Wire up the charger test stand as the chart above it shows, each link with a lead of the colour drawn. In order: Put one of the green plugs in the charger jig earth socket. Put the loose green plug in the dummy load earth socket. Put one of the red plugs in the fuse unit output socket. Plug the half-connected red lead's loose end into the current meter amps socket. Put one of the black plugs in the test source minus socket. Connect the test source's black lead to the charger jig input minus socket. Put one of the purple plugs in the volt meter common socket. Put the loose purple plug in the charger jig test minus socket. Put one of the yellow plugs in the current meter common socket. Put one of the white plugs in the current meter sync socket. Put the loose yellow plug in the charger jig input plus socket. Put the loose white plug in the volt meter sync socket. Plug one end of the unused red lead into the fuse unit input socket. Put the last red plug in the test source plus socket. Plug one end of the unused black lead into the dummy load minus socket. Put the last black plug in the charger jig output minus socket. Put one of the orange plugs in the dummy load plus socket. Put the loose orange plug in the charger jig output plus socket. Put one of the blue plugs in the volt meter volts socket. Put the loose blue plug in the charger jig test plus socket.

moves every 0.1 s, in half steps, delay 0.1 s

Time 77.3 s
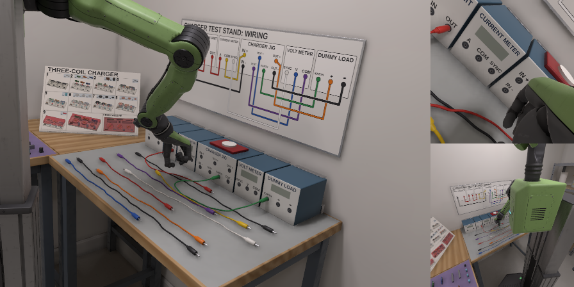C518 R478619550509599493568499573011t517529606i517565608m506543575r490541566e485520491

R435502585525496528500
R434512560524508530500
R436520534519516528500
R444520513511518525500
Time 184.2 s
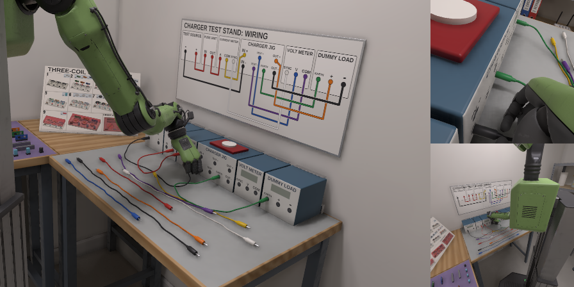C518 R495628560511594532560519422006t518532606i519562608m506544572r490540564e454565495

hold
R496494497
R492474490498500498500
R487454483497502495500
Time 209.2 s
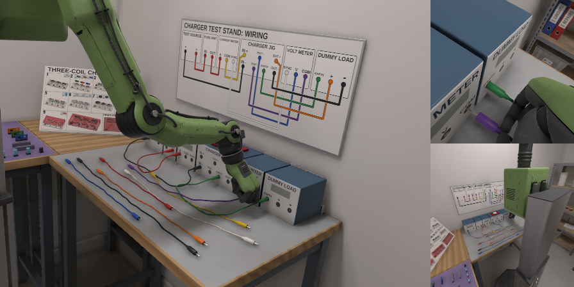C518 R535626509493594532575526440000t517540606i519556608m507545565r490542557e464556462

R505500507
R505500505500500500500
hold
Rt501504498
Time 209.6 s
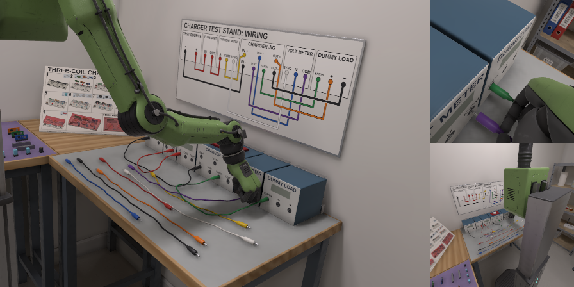C518 R536626510493594532575526440000t517540606i519556608m507545565r490542557e465556463

Rt501505497i501496498m500500499
Rt501506497i501495497r500500499
R507498508500500502500t501507496i501494497r500501499
R513498515i501493497m500500499
R518498520500500502500t501508496
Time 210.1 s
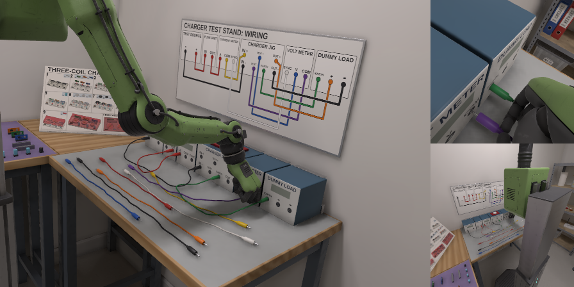C518 R536626510492594532575527439000t517540606i519555607m507545564r490543556e466555465

R520496521i501493496
R520494521502500500500
R522494523r500500499
R524494523
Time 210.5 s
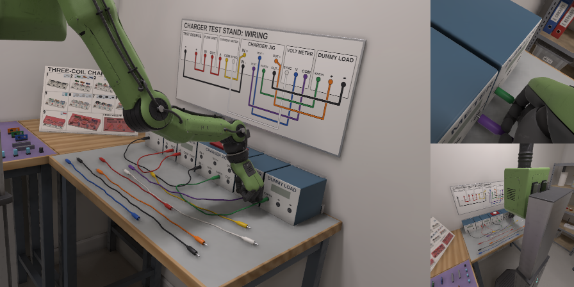C518 R538626512491594532574527439000t514540606i519555608m507545563r490543556e468554468

R522496523
R520496523
hold
R515498517
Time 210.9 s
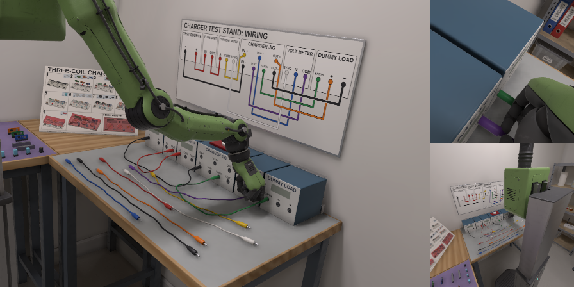C518 R539626512491594532574528439000t513540606i519555608m507545563r490543555e469554469

R506500509
R503500507
hold
hold
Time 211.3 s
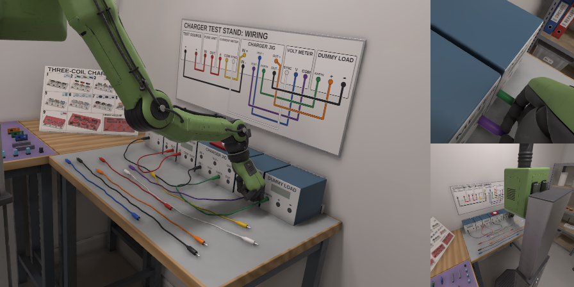C518 R539626512492594532574527439000t514540606i519555608m507545563r490543555e468554467

R500500502500500500500
hold
hold
R504500503
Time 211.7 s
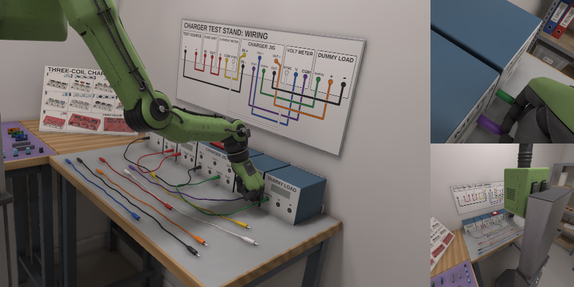C518 R539626512492594532574527439000t514540606i519555607m507545563r490543555e467555467

hold
R500500500
hold
hold
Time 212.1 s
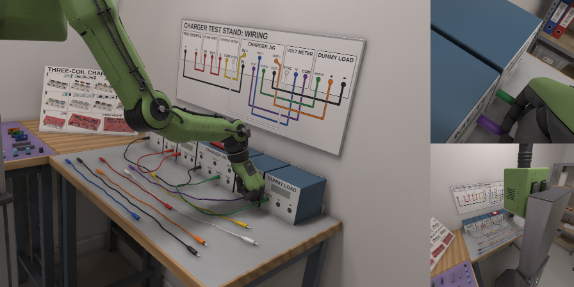C518 R539626512492594532574527439000t515540606i519555607m507545563r490543555e467555466

hold
Rr500500501
Rt504503497i501498498m500500502r500499503
Rt503496500i500504500m500499505r500497507
Rt502492500i499507500m500499507r500499507
Rt502492501i499508501m500500506r500499506
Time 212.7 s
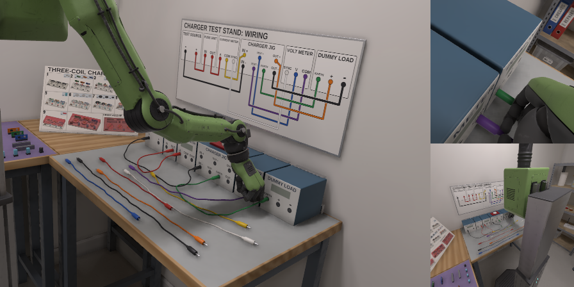C518 R538626512492594532574527439000t517538606i519556607m507544566r490541560e467555466

Rt501495500i499507501m500500506r500499505
Rt500498500i499506501r500499503
hold
R498498498i499505502
